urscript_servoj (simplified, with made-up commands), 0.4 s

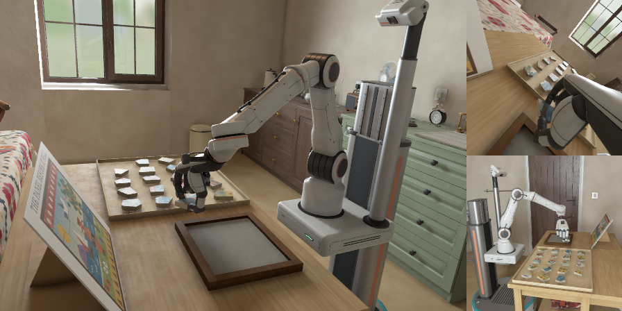R joints -21 16 102 -67 88 91, 600 44 54, 4 -5 -100, 18 -98 5, 21, tips 24 38 154, 24 96 156, 9 64 89, -15 61 80, -31 60 73. Torso joints 324. Base. Camera 931 988 529, -42 -86 -30, -90 43 7
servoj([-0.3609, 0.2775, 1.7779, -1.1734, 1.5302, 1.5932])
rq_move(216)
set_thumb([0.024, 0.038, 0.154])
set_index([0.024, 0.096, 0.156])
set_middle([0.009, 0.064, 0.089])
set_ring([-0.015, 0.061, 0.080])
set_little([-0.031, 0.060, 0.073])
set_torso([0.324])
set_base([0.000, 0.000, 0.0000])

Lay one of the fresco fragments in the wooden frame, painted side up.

servoj([-0.5862, 0.3476, 1.6767, -1.1579, 1.8039, 1.6924])
rq_move(244)
set_thumb([0.025, 0.045, 0.152])
set_index([0.025, 0.090, 0.155])
set_ring([-0.014, 0.061, 0.079])
